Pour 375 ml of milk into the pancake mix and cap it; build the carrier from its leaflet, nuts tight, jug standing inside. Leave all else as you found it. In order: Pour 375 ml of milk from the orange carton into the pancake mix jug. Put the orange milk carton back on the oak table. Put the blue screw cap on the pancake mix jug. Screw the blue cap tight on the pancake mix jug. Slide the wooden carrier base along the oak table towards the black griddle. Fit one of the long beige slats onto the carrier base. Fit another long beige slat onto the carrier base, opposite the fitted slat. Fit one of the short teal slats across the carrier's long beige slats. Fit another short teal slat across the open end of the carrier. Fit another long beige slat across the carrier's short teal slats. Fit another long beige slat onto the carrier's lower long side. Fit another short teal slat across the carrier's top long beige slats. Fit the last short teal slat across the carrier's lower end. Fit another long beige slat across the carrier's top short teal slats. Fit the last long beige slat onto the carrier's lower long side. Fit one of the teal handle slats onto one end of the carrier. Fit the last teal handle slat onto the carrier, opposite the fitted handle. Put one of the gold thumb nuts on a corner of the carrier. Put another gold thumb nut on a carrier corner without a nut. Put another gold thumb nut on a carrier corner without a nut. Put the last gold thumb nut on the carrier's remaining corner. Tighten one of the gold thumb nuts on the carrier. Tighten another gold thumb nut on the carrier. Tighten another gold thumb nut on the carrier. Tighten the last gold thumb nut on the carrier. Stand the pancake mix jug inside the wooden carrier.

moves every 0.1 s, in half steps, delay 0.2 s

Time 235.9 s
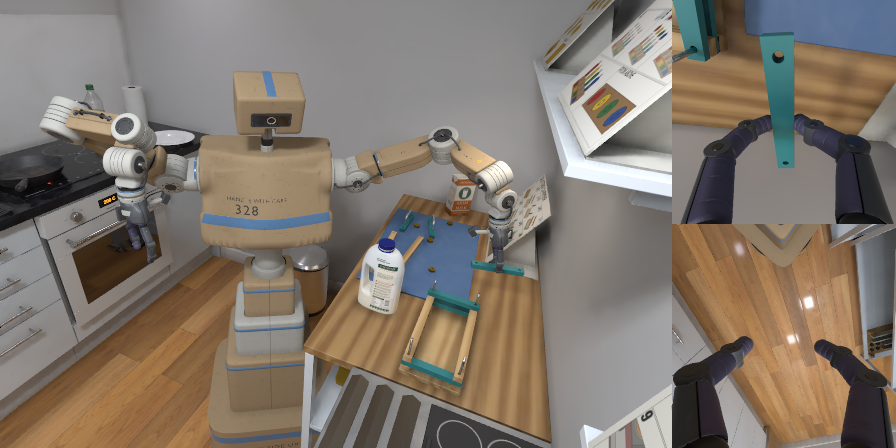C530 R390647451500600499574500433062t500460646i500539647e344575480 L638671494522597497519499598015t500515645i500484646e590591540

L455494405497498500500
L465494429
L482494469
L494494495
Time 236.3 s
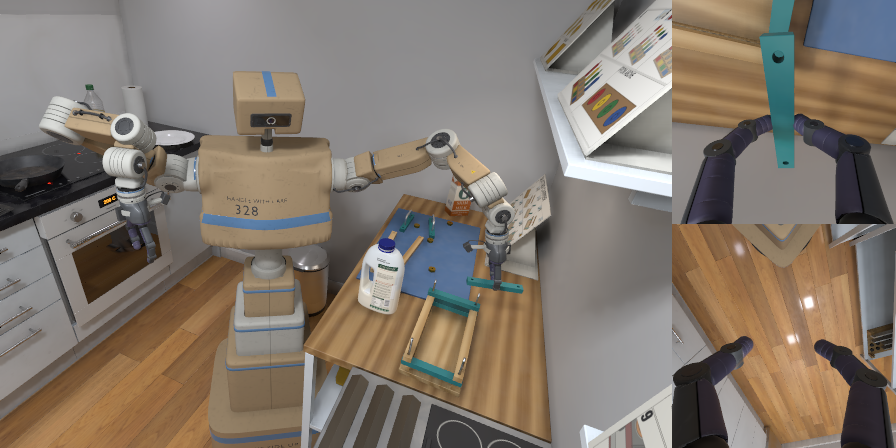C530 R390647451500600499574500433062t500460646i500539647e344575480 L628671473522597497517499599015t500515645i500484646e585589522

hold
hold
hold
hold
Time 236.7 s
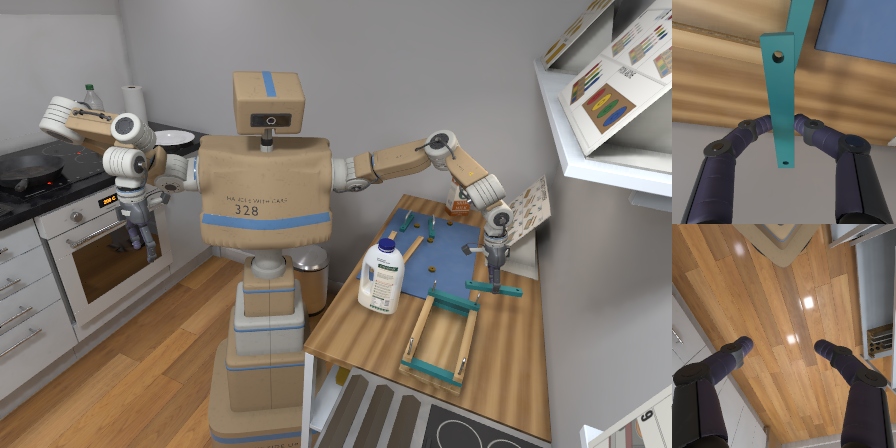C530 R390647451500600499574500433062t500460646i500539647e344575480 L627671470522597496517500599015t500515645i500484646e584588519

L499494504
hold
hold
hold
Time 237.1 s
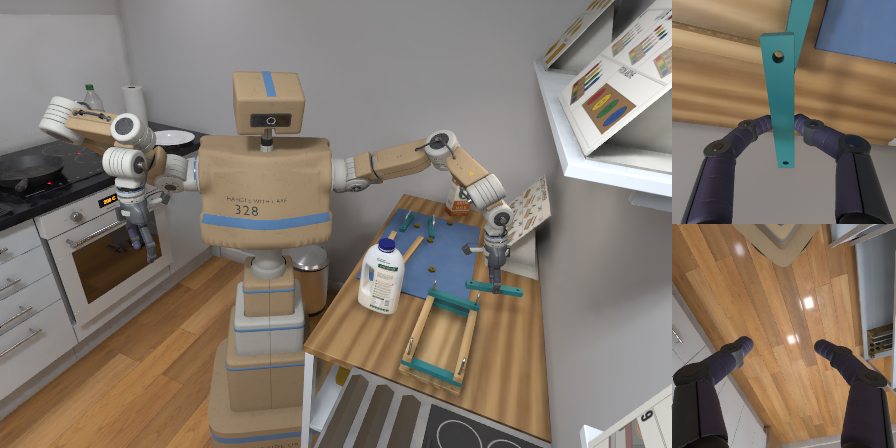C530 R390647451500600500574500433062t500460646i500539647e344575480 L627670470522597496517500599015t500515645i500484646e584588519

B500499499
B500493490
B501482473
B502471455
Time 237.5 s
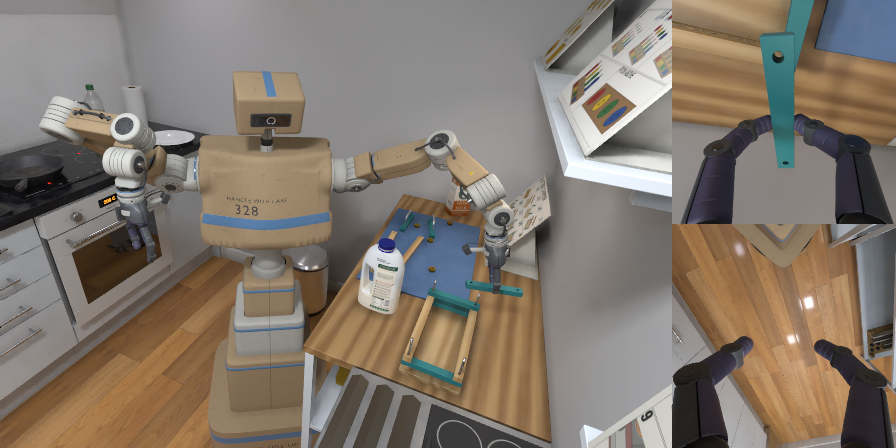C530 R390647451500600499574500432062t500460646i500539647e344575480 L627670470522597496517500599015t500515645i500484646e584588519

B503462444
B503459439
B503461442
B503469453
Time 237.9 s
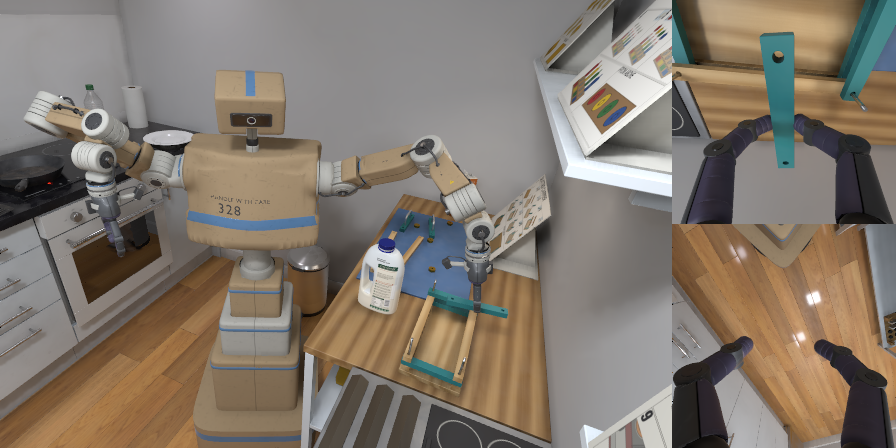C530 R366647457500600500564500423062t500460646i500539647e327576490 L604670445521597493530500595015t500515645i500484646e571588503

B502481472
hold
hold
hold
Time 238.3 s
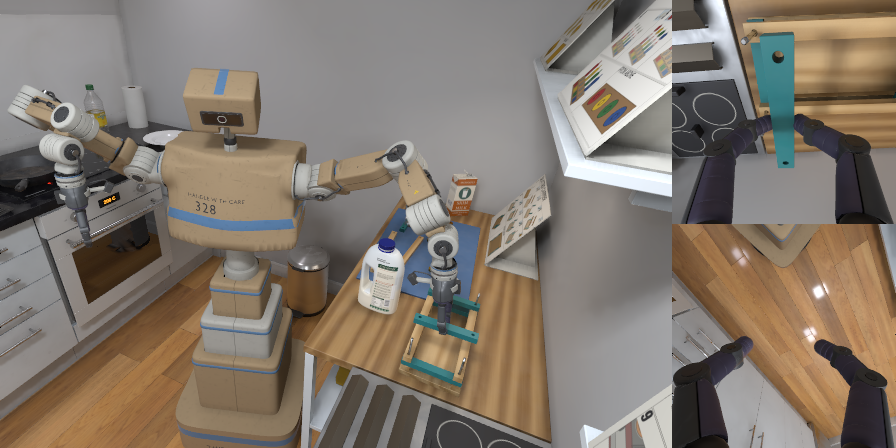C530 R346647465500600499555499417062t500460646i500539647e310576504 L582670426521597491540500591015t500515645i500484646e553588484

hold
hold
hold
hold
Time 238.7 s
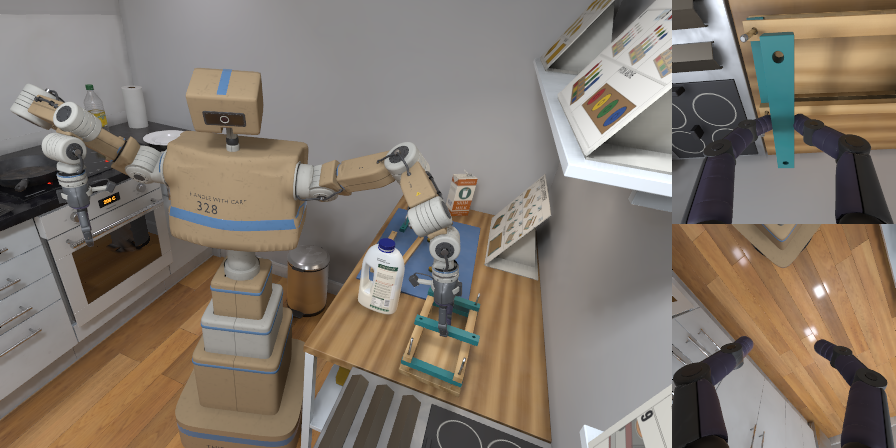C530 R347647465500600500555500417062t500460646i500539647e310576504 L582670426520597491540500591015t500515645i500484646e552588484

hold
L491504489
L481512476499502502500
L476516469t500470483i500546467
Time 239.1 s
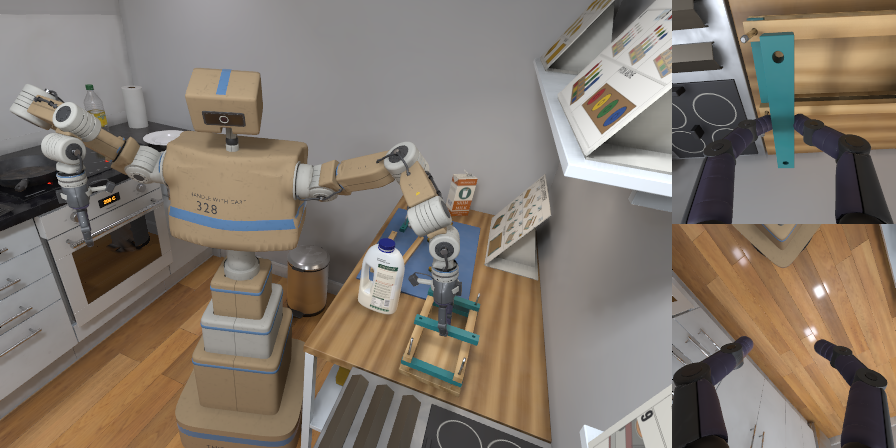C530 R347647465500600500555500417062t500460646i500539647e310576504 L582670426520597491540500592015t500515645i500484646e552588484

L476516472499502502500
L483514483
L493514496499500502500
L499512502
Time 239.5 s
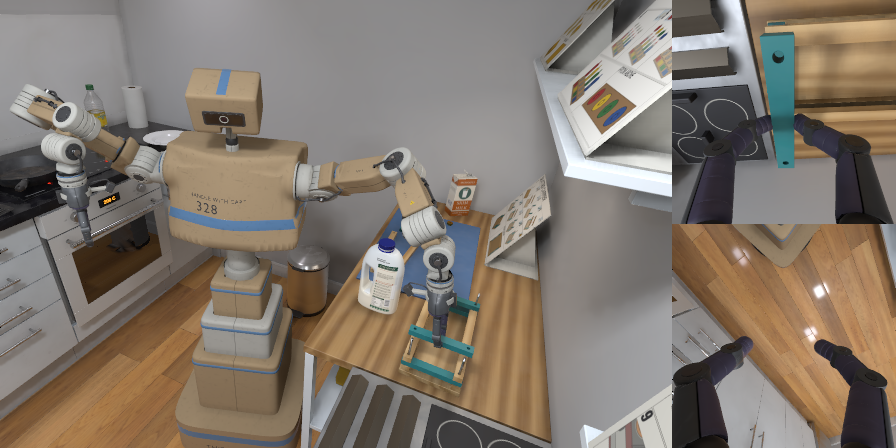C530 R347647465500600500555500417062t500460646i500539647e310575504 L578674419519598490542501591015t500515645i500484646e550590479

L500512503
L500506503
hold
hold
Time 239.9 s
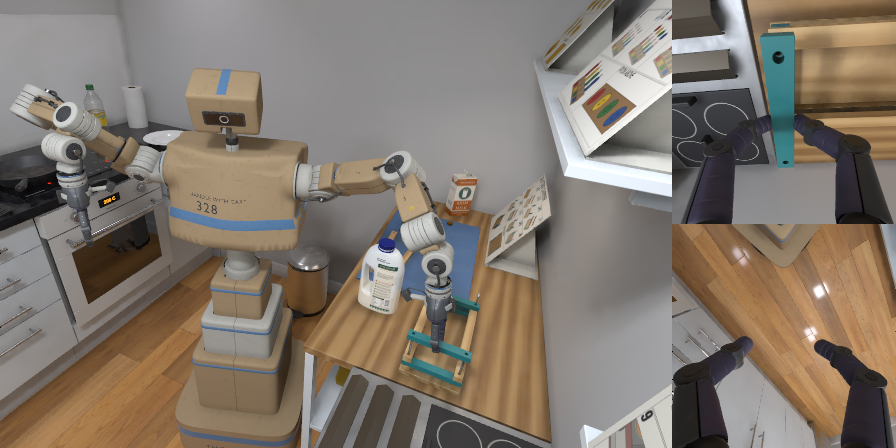C530 R347647465500600500555500417062t500460646i500539647e310575504 L578678419519598490541502591015t500515645i500484646e550592478

hold
hold
L497496503
L496498505
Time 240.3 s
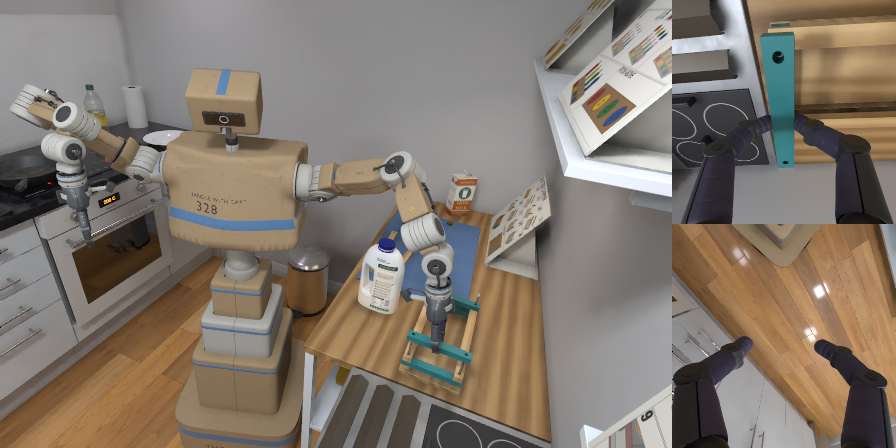C530 R347647465500600500555500417062t500460646i500539647e310575504 L578678419519598490541502591015t500515645i500484646e550592478

hold
L497496503
hold
hold
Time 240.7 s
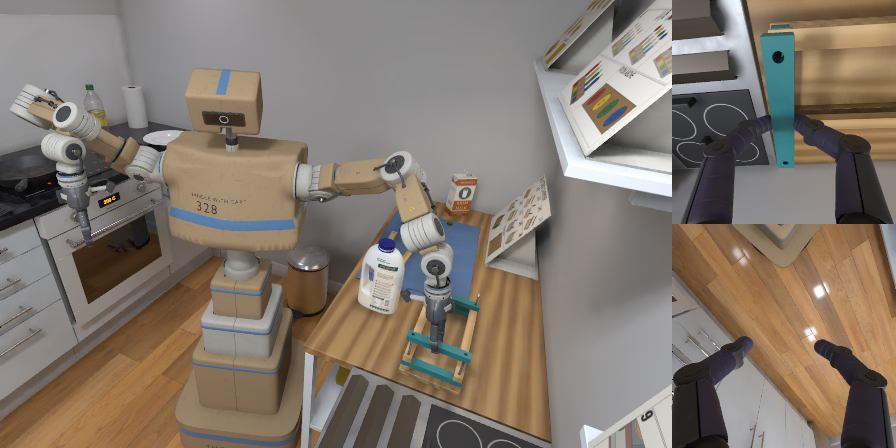C530 R347647465500600500555500417062t500460646i500539647e310575504 L578678419519598490541502591015t500515645i500484646e550592478

L497506503
L497514503
L497512503
hold
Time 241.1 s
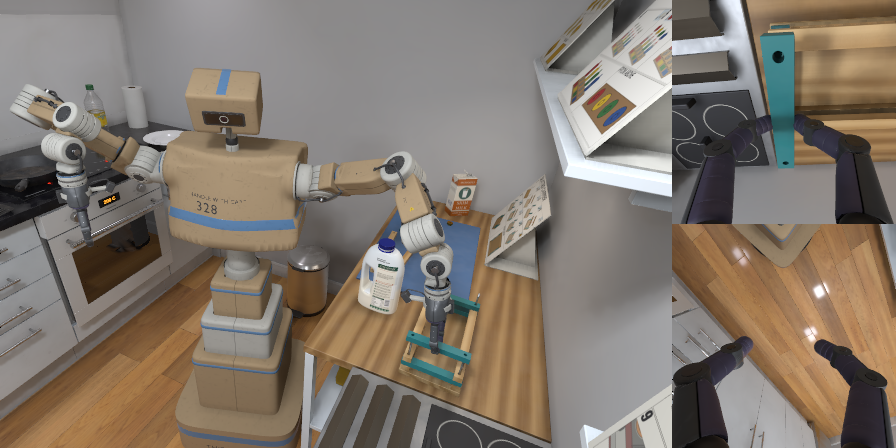C530 R347647465500600500555500417062t500460646i500539647e310575504 L578679419519598490541502591015t500515645i500484646e550593478

hold
L500500503
L503496503
L502496504
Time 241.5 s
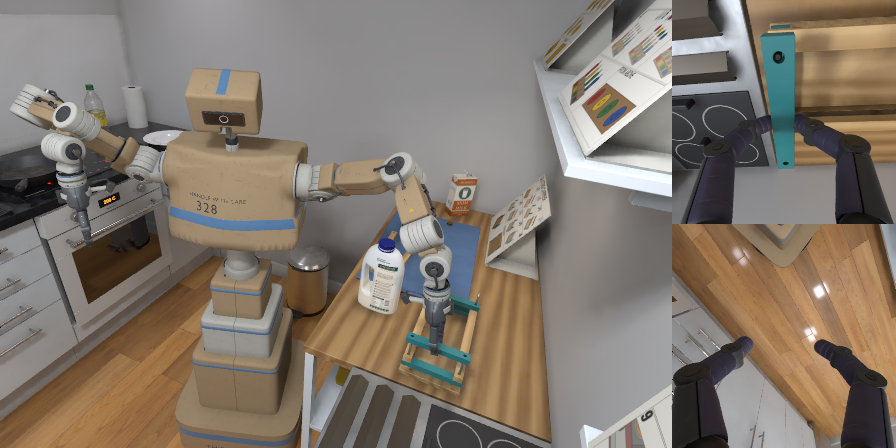C530 R347647465500600500555500417062t500460646i500539647e310575504 L578679419519598489541502591015t500515645i500484646e550593478

L499498507
L496498505
hold
L496498502
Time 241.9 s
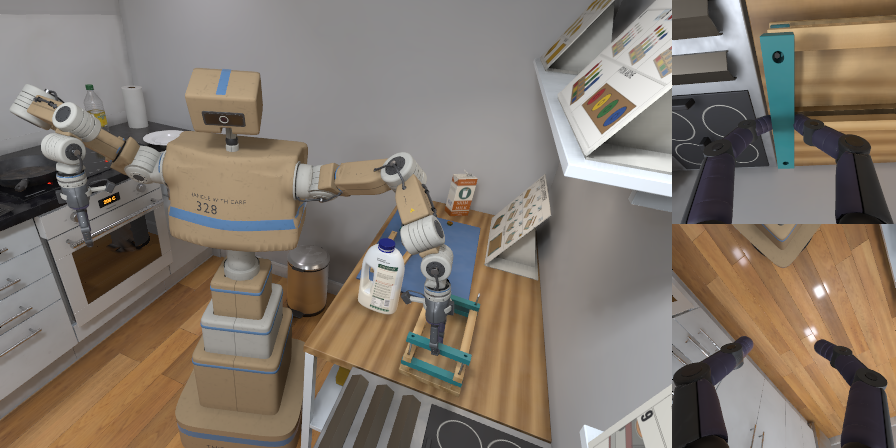C530 R347647465500600500555500417062t500460646i500539647e310576504 L578679419519598489542502591015t500515645i500484646e550593478

L498498499
L500498500
L502498504
L500500506
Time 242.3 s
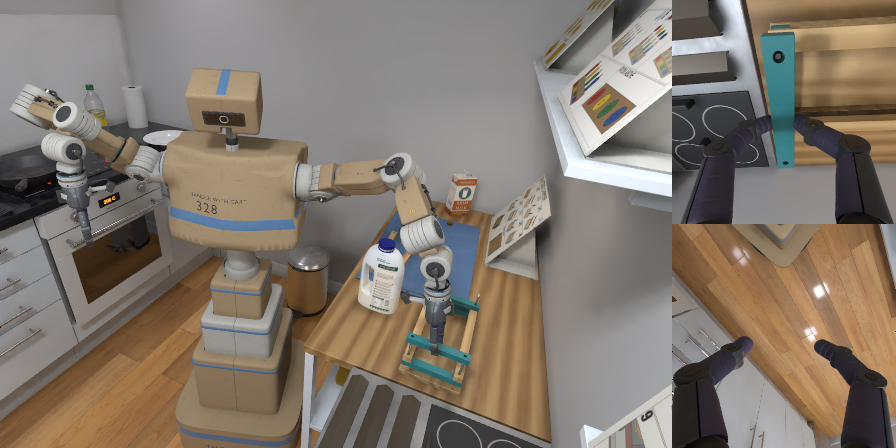C530 R347647465500600500555500417062t500460646i500539647e310575504 L578680419519598490541502591015t500515645i500484646e550593477

L499504504
hold
L497500503
hold
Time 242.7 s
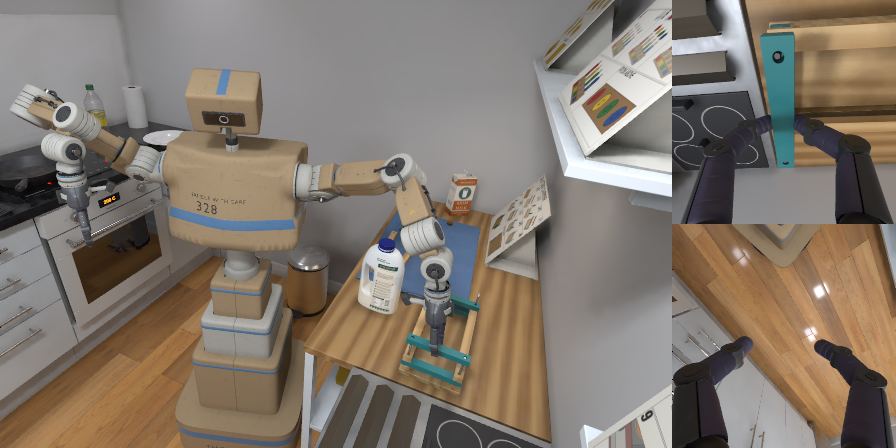C530 R347647465500600500555500417062t500460646i500539647e310575504 L578681419519598490541502591015t500515645i500484646e550594477

hold
L497514503
L499534502
L499544502
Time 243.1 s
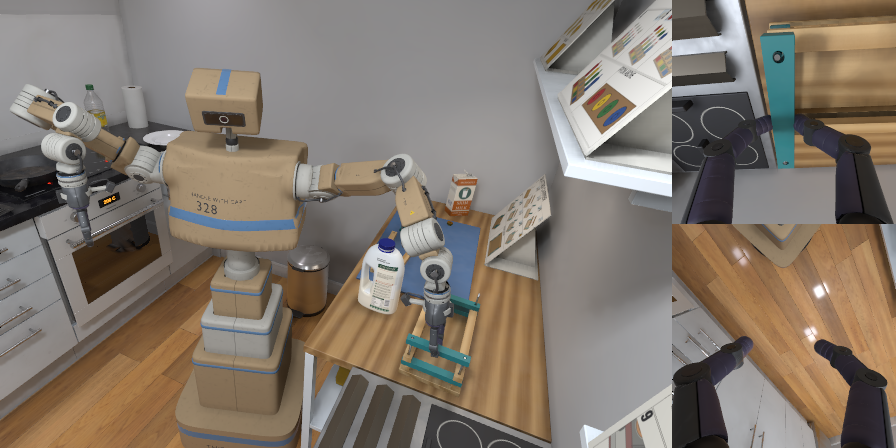C530 R347647465500600500555500417062t500460646i500539647e310575504 L578681419519598490541502591015t500515645i500484646e550594477

L499540502
L497528503
L497514503
hold
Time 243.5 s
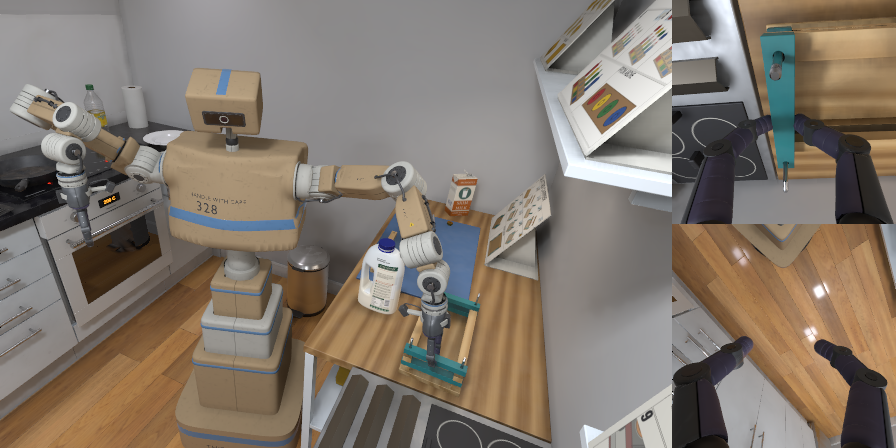C530 R347647465500600500555500417062t500460646i500539647e310576504 L578690419519598490541501591015t500515645i500484646e551598476

L497498503
hold
L499498502
hold
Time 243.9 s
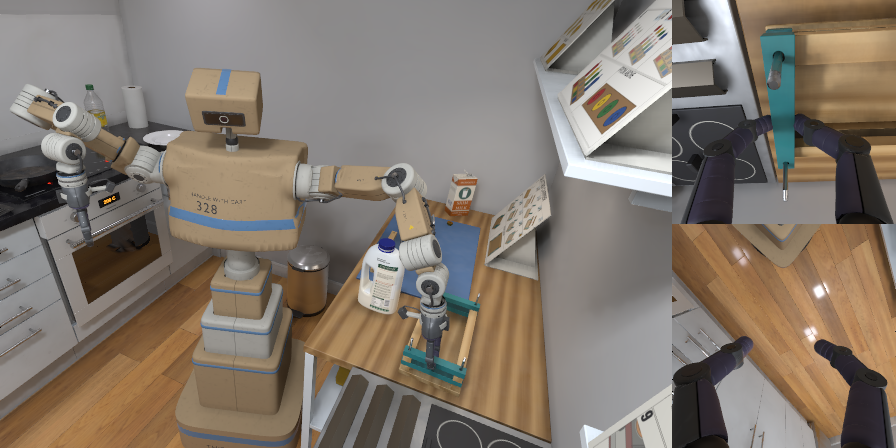C530 R347647465500600500555500417062t500460646i500539647e310575504 L578691419519598490541502591015t500515645i500484646e552599475

hold
Lt500477489i500537478
L499496502t500492497i500514495
Lt500501500i500499500
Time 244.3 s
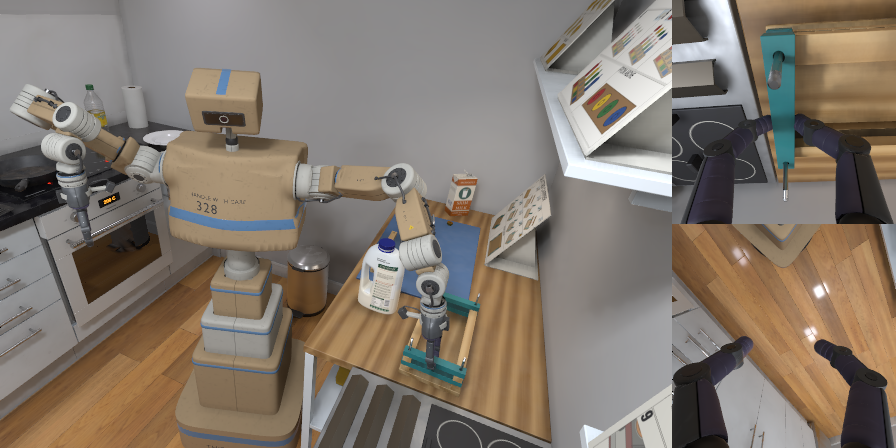C530 R347647465500600500555500417062t500460646i500539647e310575504 L578691419519598490541502591015t500516645i500484646e551599475

Lt500503500i500497500
Lt500504500i500495500
Lt500507500i500493500
Lt500507500
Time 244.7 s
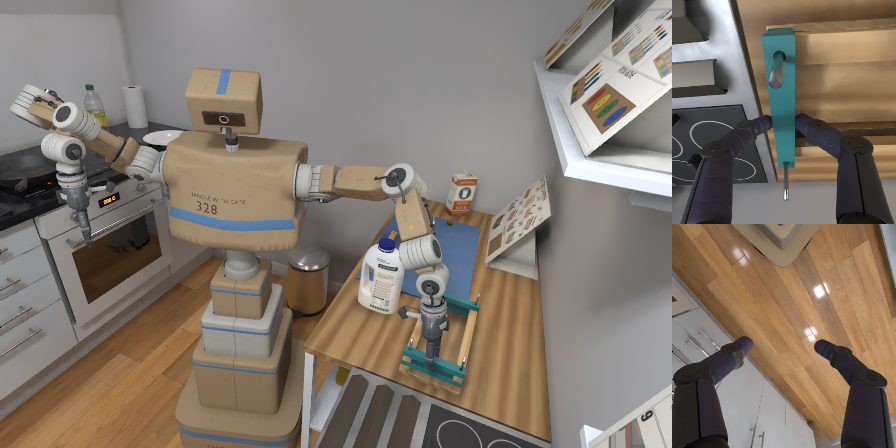C530 R347647465500600500555500417062t500460646i500539647e310576504 L578691419519598490541502591021t500519645i500482646e551599475

Lt500504500
L499478504500502500500
L499448504501504498500
L507418514503512500500
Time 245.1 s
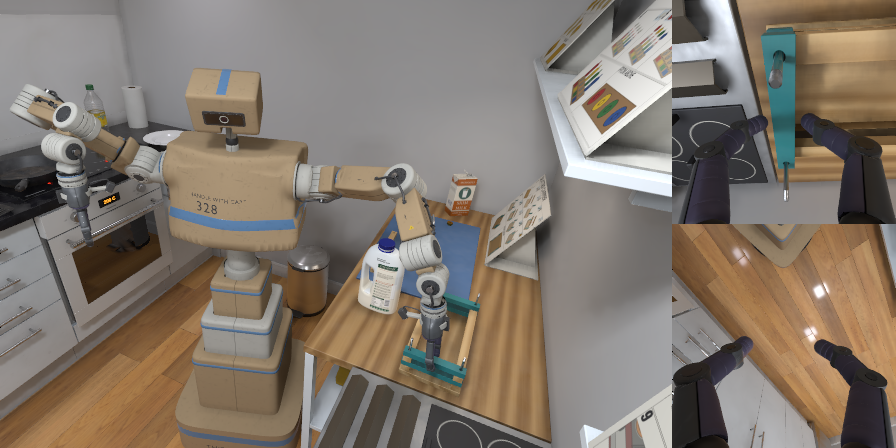C530 R347647465500600500555500417062t500460646i500539647e310575504 L578691419519598490541502591033t500525645i500476646e551599475

L517398527506524500500
L537404552508532499500
L556428576510534501500
L569460592510534501500
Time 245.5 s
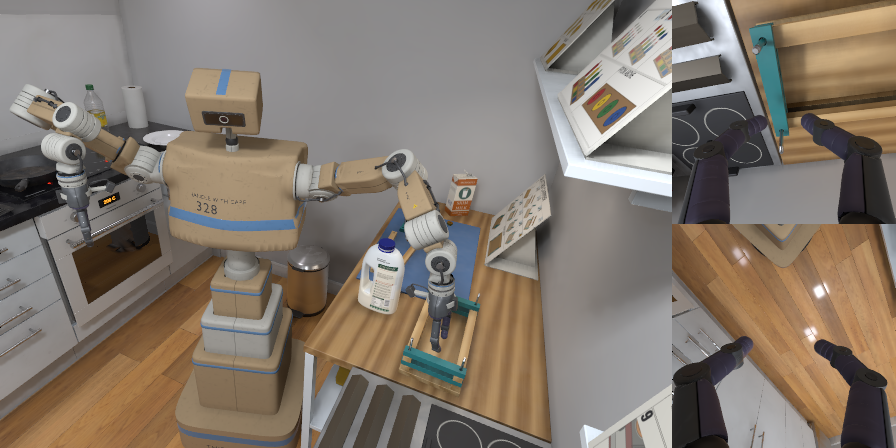C530 R347647465500600500555500417062t500460646i500539647e310575504 L581674422518598490552499585034t500525645i500475646e551592480

L574486601510536501500
L573502606508536499500
L569506607507534501500
L562508609507534501500
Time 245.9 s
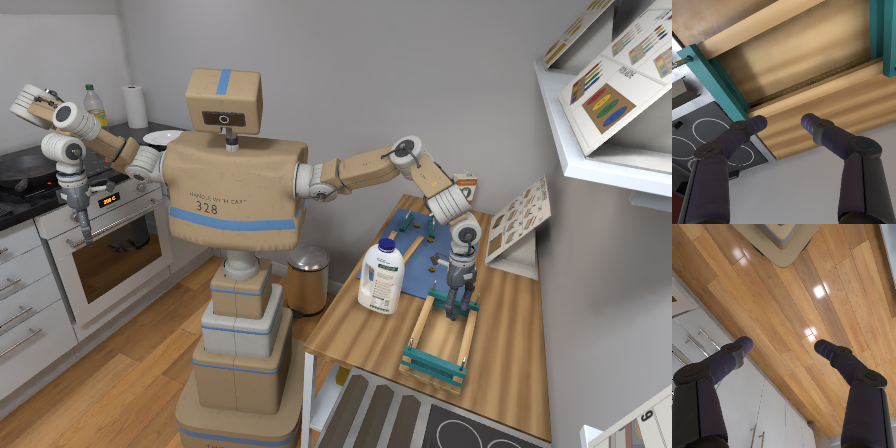C530 R347647465500600500555500417062t500460646i500539647e310576504 L595668441514599492572495569034t500525645i500475646e557587493

L554508616508536499500
L545510621508536499500
L536510622508534499500
L528512625507534501500
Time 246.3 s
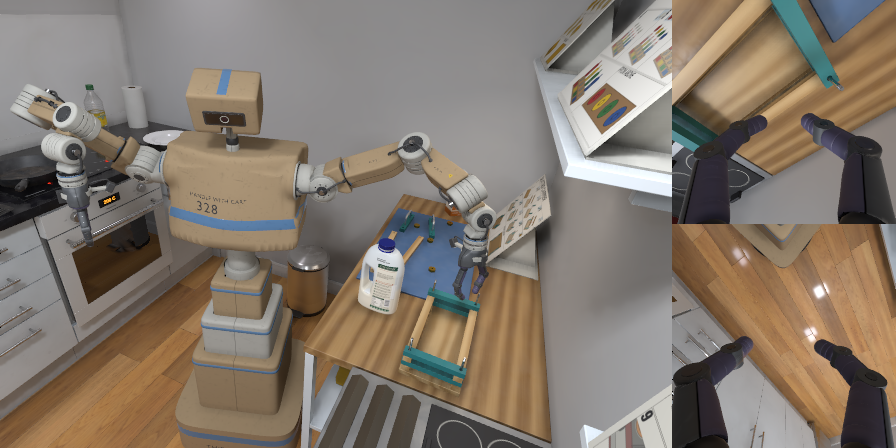C530 R348647465500600500555500417062t500460646i500539647e310576504 L607670463511599492587494548034t500525645i500475646e563588508

L517514629507536501500
L503516628509536502500
L492516629509536502500
L481516625506534502500
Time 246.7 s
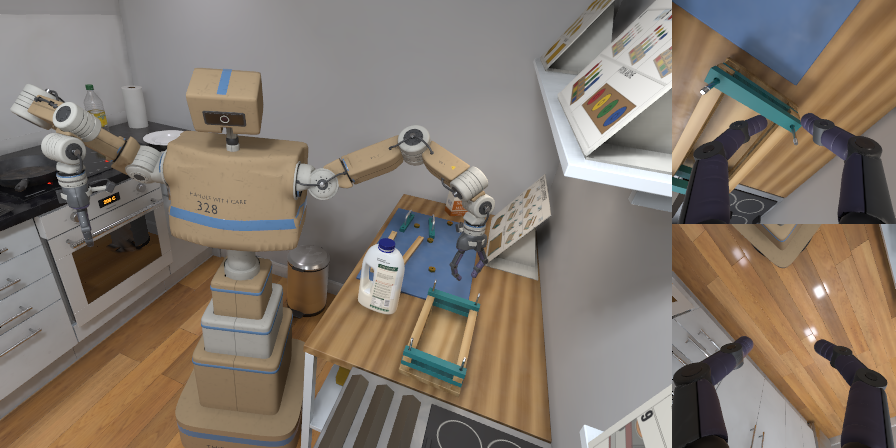C530 R347647465500600500555500417062t500460646i500539647e310576504 L613674489509599494597493524034t500525645i500475646e564588524

L471518625506534502500
L462518620506534502500
L454518618505536504500
L446518614505536504500
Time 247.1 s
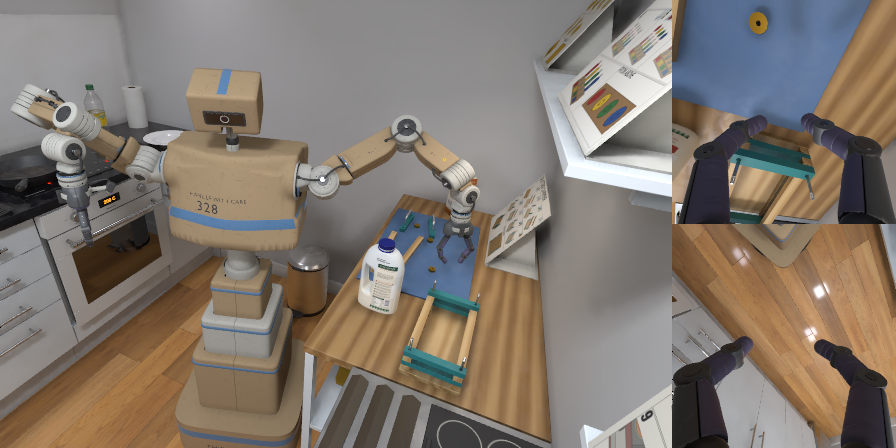C530 R347647465500600500555500417062t500460646i500539647e310576504 L608678515506600496600494499034t500525645i500475646e560585540

L440518609505534504500
L440518603505532504500e459472531
L441518592503530503500e471452478
L444514586503528503500e483448452
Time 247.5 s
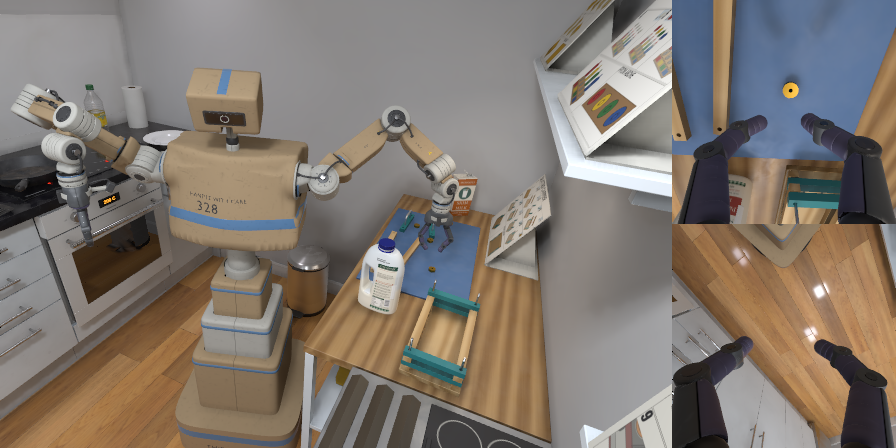C530 R347647465500600500555500417062t500460646i500539647e310576504 L597683538503600498596497474034t500525645i500475646e551582554

L447510578502526504500e492468462
L457508563500522503500e496488486
L474506541500514503500
L492500516
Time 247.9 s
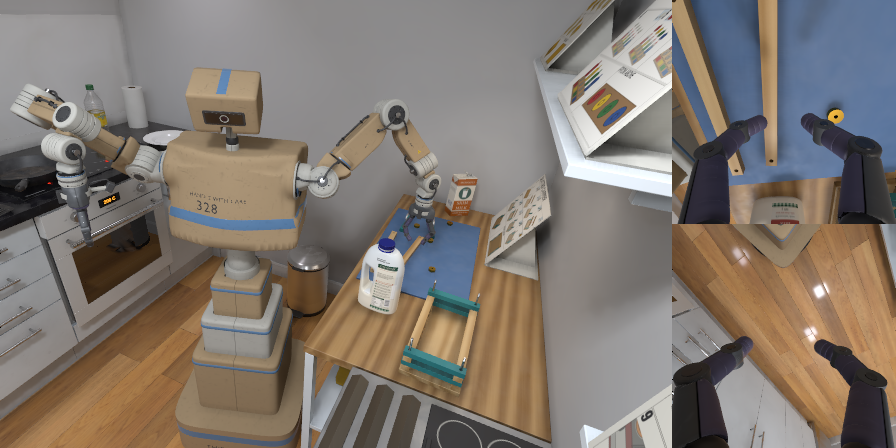C530 R347647465500600500555500417062t500460646i500539647e310575504 L586686555500600500589500455034t500525645i500475646e547573549

hold
hold
hold
hold
